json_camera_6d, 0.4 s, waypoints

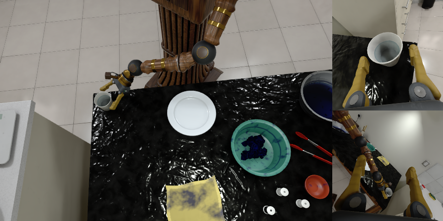R -203 -470 783, 55 78 -28, -78 37 -50, 100. L -276 -59 1009, -69 61 38, -50 -79 35, 100. Camera 958, -5 -37 -93
{"right": {"position": [-0.203, -0.470, 0.783], "rotation": [0.292, -0.497, -0.818, -0.779, 0.372, -0.504], "gripper": 0.100}, "left": {"position": [-0.276, -0.059, 1.009], "rotation": [-0.514, -0.047, -0.856, -0.504, -0.791, 0.346], "gripper": 0.100}}

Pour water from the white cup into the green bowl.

{"right": {"position": [-0.203, -0.470, 0.783], "rotation": [0.291, -0.497, -0.817, -0.779, 0.372, -0.504], "gripper": 0.100}, "left": {"position": [-0.296, -0.040, 1.027], "rotation": [-0.514, -0.049, -0.856, -0.504, -0.791, 0.348], "gripper": 0.100}}
